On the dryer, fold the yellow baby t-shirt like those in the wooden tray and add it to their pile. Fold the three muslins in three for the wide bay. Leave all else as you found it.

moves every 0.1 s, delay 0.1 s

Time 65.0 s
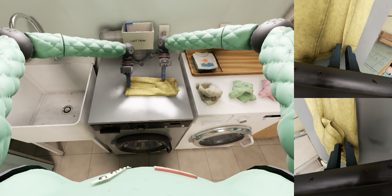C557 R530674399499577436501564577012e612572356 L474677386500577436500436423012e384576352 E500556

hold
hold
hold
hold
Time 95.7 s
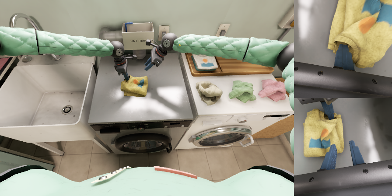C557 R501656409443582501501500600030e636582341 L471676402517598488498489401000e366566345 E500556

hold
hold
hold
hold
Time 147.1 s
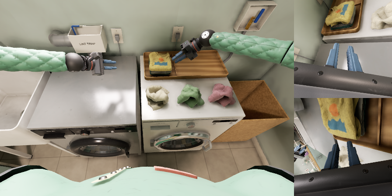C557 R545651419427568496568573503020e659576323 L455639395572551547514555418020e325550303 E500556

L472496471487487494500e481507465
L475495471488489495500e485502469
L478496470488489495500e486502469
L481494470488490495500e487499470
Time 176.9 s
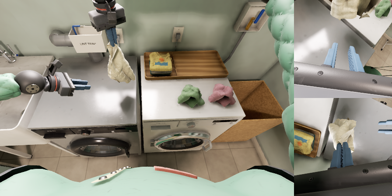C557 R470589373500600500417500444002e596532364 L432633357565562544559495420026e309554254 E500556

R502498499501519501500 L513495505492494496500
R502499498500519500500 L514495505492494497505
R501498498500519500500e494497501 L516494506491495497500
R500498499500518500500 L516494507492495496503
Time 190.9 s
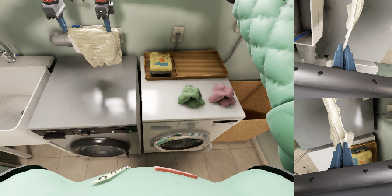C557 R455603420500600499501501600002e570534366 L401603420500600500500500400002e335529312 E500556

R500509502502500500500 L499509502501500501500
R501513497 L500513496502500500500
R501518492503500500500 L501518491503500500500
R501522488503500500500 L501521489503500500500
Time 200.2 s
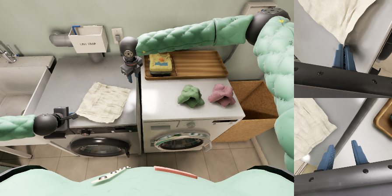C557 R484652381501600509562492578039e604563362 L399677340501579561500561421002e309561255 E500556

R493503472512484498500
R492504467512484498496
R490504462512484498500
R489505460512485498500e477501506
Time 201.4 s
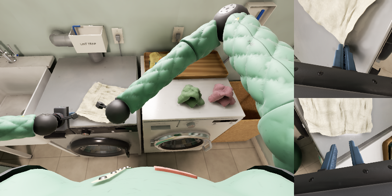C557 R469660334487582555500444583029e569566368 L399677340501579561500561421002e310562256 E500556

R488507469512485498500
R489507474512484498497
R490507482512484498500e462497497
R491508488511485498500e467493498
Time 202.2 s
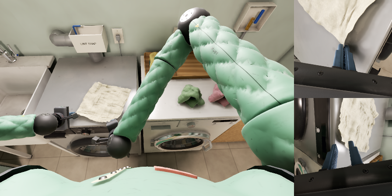C557 R460667321469567568472426561026e546567367 L400677340501579561500561421002e310562256 E500556

R495513512e491495499
R496511512e493492500
R497511512e494493500
R497509511e494493500
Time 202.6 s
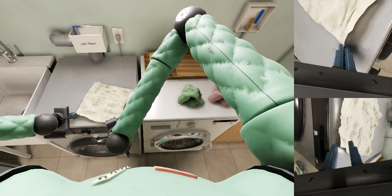C557 R458674327469567568472426561026e542565366 L400678340501579561500561421002e310562256 E500556

R498507508e496497500
R499504505e496496500
Re498498500
hold
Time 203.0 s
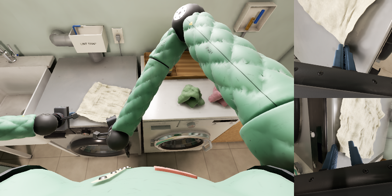C557 R457677330469567568472426561026e540563366 L400677340501579561500561421002e310561256 E500556

hold
hold
R501499499500500500493
hold
hold
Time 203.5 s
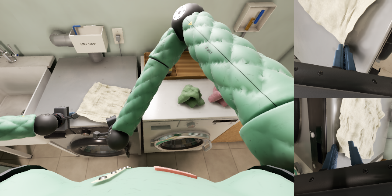C557 R457677330469567568472426561026e540564366 L400678340501579561500561421002e310562256 E500556

hold
R501499499500500500494
hold
R501499499500500500495
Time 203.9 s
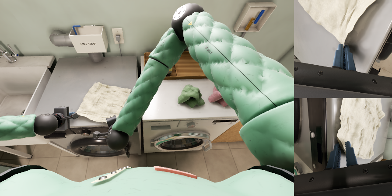C557 R457677330469567567472426561013e540564366 L400678340501579561500561421002e310562256 E500556

R502500498
R502500498500500500495
hold
Re496498499
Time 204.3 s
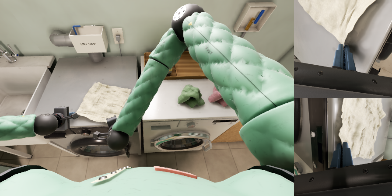C557 R457678330469567567472426561002e541564366 L400678340501579561500561421002e310562256 E500556

hold
hold
R501499499
hold
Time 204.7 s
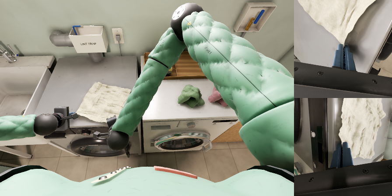C557 R457678330469567567472426561002e540563366 L400678340501579561500561421002e310562256 E500556

hold
R501496499495502500500 L501495499495501501500
R501492499489504499500 L501492500490501502500
R502490501485505499500 L502490501488502502500e500497503
R502490501485504499500 L502490501487502502500e501500504
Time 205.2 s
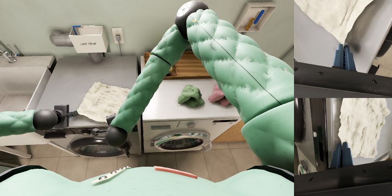C557 R457676330473576560474435571002e546561367 L400675340500585552497552415002e310561256 E500556

R502489502485504499500 L502489502487502502500e501498508
R502488503485505499500 L503488504487502501500
R502488505485505499500 L503488506487502501500
R503488506485505498500e519483502 L504487508487502502500
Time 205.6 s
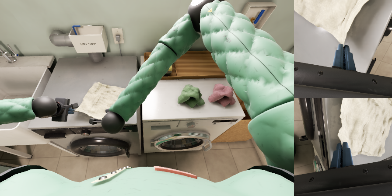C557 R458671332478587544479452585002e556555369 L401671342499594535494535407002e310559260 E500556

R504489508486505498500e517482502 L504488509488502502500
R505489510486505499500 L504489511487501502500
R505490511485505499500 L505490513487502502500
R506491512485505499500 L506491515487502502500
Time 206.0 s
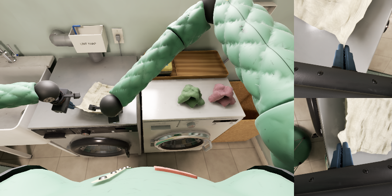C557 R459667336482595526484471594002e564548369 L402667347497598518491518402002e312558269 E500556

R506492515485505499500e517489499 L507492516487502502500
R507494515485505499500 L507494518487502502500e513496541
R506496515485505498500 L506496518487502502500e514495541
R506497516485505499500 L507497518487502501500
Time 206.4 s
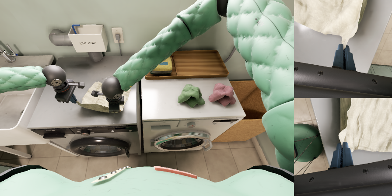C557 R461665341485598509490490599002e570544368 L404665353495600502488501401002e315558279 E500556

R507502515485505499500 L507502517487501502500
R507502515486505499500 L506501518487501502500
R506504513486504499500 L506503516488502502500
R506506513485505499500 L506505515488502501500
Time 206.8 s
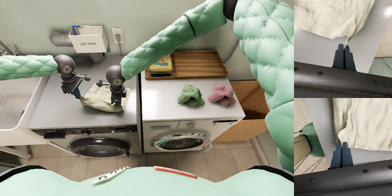C557 R463667348487598486498513599002e579548367 L406666361493598481486480403002e324558298 E500556

R506507512485505499500 L506507513487502502500
R506508510485505498500 L505507512487502502500
R504509508486505498500 L505508511487502502500
R503510507486505499500 L504509509487502501500
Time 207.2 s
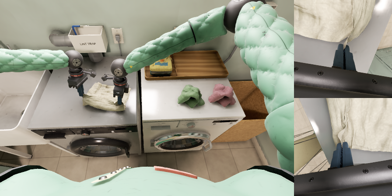C557 R465670353487594469505532595002e583556366 L408670366490593466484465408002e329559307 E500556

R503510505485505499500 L503510506487502502500e524510531
R503509504485505499500 L502509504488502502500e524508530
R502508502486505499500 L502508503488502502500
R502508501486505498500 L502507501488502502500
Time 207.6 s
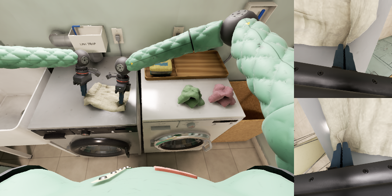C557 R466674355485585449513553584002e586571364 L409674369487584448482446418002e339562320 E500556

R501507500486504498500 L502506501487502502500
R501506499487504499500 L501505500488502501500
R501504498491503500500 L500503499492501501500
R501500499
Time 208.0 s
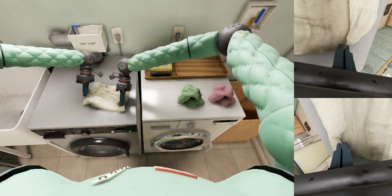C557 R466677355483574435518567572002e586580362 L409677370484574435482433428002e346566326 E500556

hold
L501498498
hold
hold
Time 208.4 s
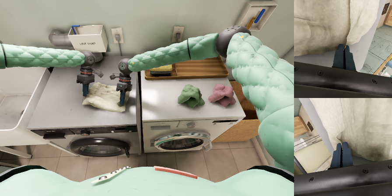C557 R466677355483574435518567572002e586580362 L409677370484574435482433428002e346566327 E500556

R501499499500500500510 L501499500500500500510
R501499499500500500506 L501498499500500500506
R501498499500500500505 L500498499500500500509
L500497499
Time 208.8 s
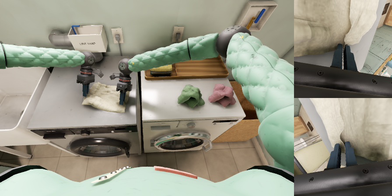C557 R466677355483574435518567572005e586580362 L409677370484574435482433428005e346566326 E500556

R501497499500500500510 L501497499500500500511
R501497499e492500501 L501496498
R501495500e493498501 L501495500
R501492502e494499501 L502492502
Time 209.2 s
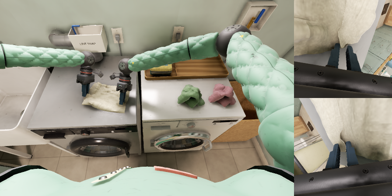C557 R466677356483574435518567572015e585579362 L409677370484574435482433428016e346566326 E500556

R502489505e496499501 L503489505
R503485508e498498501 L504485508
R504485510 L504484510
R505488511 L504487510
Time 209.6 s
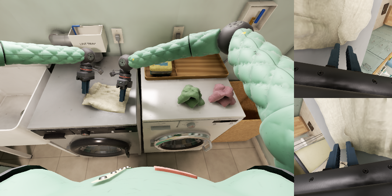C557 R467672359483574435518567572015e586576363 L410672373484574435482433428016e346564327 E500556

R505492511501501500503 L503492511500497500500
R505496511501503499500 L503496511501491501500
R505498512500505499500 L503498511502486501503
R506499513500506500500 L503498512502484501500e505505504
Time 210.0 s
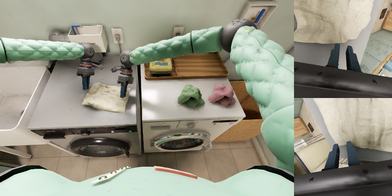C557 R468670364481574436522567571018e588575363 L411670378490575435490434426016e347565328 E500556

R508499514501506500500 L503498514502484500504e506505505
R509498515501506500500 L503498514502484500500e505506504
R509498515501506500504 L503499514502484501500e506508505
R510499515501505500500 L502499515502484501500e506508505
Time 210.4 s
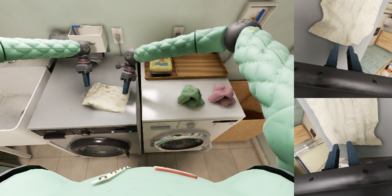C557 R471670371476575438528566570022e592575362 L412670384505577436508436424020e346565327 E500556

R510498516501505500500 L503498516502484500503
R510499516500506500500 L502498515502484500500
R510499515500506500503 L502498514502484500500
R510499514501506500500 L502498514502484501500
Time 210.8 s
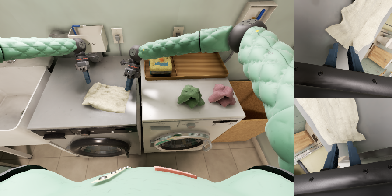C557 R475670377472575440533566568025e595574361 L413670390517578440524437426023e346566326 E500556

R509498513501505500500 L502499514502484501503
R509498512501505500500 L503499512502484500500e505506505
R508499510501506500503 L502499510502485500500
R506499508501506499500 L502498509502485500500
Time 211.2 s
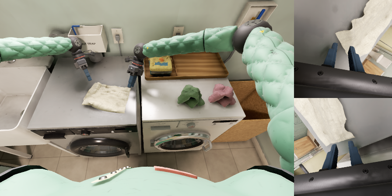C557 R478670382467576444538565566028e599574360 L413670396530580447541439432026e344567325 E500556

R505499506500505499500 L502499507501484501504
R503498504500505500500 L502498505502484501500
R502499502501505500500 L502498503502488500500
L502498501501494500500
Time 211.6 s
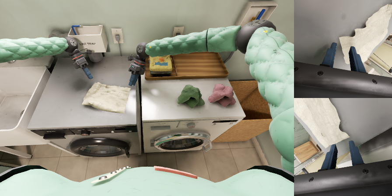C557 R480670385464576447544565563028e601574360 L414670399540581457556441441030e341567321 E500556

R501498499
L501498499
hold
hold
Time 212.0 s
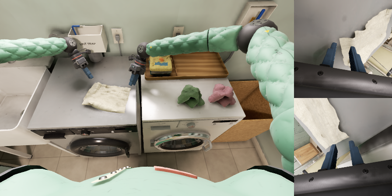C557 R480670385463577448545564562028e602574359 L414670400541581458557441442030e340568320 E500556

hold
L501498498
R501498498
hold
hold
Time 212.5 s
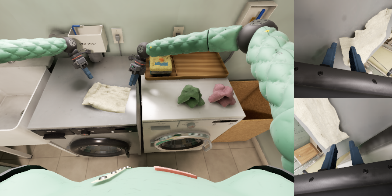C557 R480670385463577448545564563028e602574360 L414670400541581458557441442030e340568320 E500556

hold
R500499499500497500500 L501498498501507500500
R500499499501495500500 L502498498502514500500e516502518
R499499500501494500500 L504499498502517501500
R499500501502494499503 L506499498502518501500
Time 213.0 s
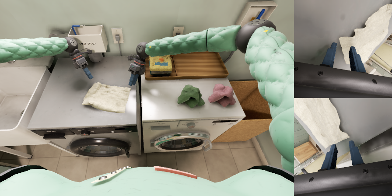C557 R479670385465577447542564565028e600574360 L414670399536582455549442435030e343567323 E500556

R498500501502493499500 L507500497502518501500
R497500501502493499500 L508500498502518501500
R496500500501494500500 L509501498502518501500
R496501501501494500500 L510501498502518501500e522502521
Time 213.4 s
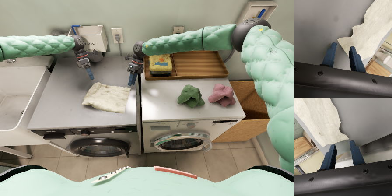C557 R478671386471579445537562570031e596573361 L416671399524583450534445424030e346567327 E500556

R496501502502494499500 L511501498503518501500
R495501502502494499500 L510501499503518501500
R495502501502494499500 L509501498502517501500
R496502501501493499500 L509502498502517501500
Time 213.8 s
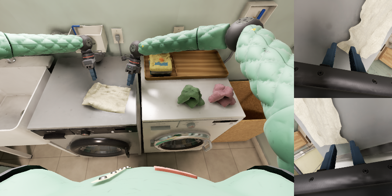C557 R476672387476580445531560574031e591573362 L420672399510585449513448416030e352566332 E500556

R496502500501493500500 L508502499502518501500e521502518
R497502501502494500500 L506502499502518501500
R498502500502494499500e480504502 L504502499502518501500
R498502499502494499500 L502503498502516501500
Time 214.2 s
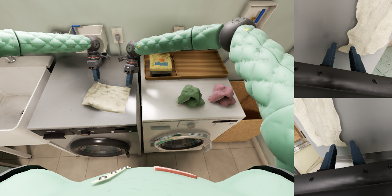C557 R474673388482581444524559577031e586574363 L423674398496587450492450414030e357565336 E500556

R499504497 L501504497502510500500
R500506496 L499505495501504500500
R500506494 L499505494
R499505492 L499505492
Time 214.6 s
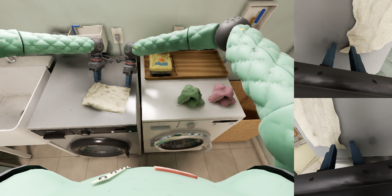C557 R473675387486582444521557579031e582574364 L423676398488588453479452415030e358565338 E500556

R499502491 L499502491
R499500491 L499500490
R499498490 L499498490
R499498489 L499498489
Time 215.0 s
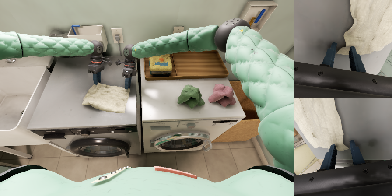C557 R472677384486582444521557579031e583575363 L422678395488588453479452415030e356566336 E500556

R499498490 L498498490
R499499491 L498498491
R499499493 L499499493
R500499495 L500499495
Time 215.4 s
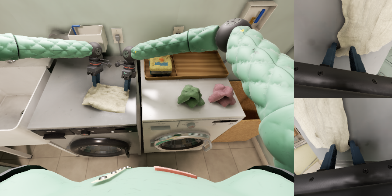C557 R471677380486582445521557579031e583575363 L421678391488588453479452415030e354566334 E500556

R500498497 L501498497
R501498498
hold
hold
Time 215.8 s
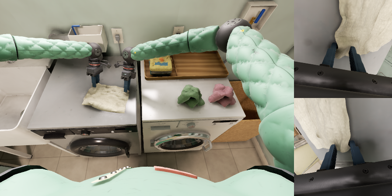C557 R471677379486582445521557579031e583575363 L421678390488588453479452415030e353566334 E500556

hold
R501499499505500499500
R501500499511500498500e491486504
R501501498514499497500
R501501498514499496503
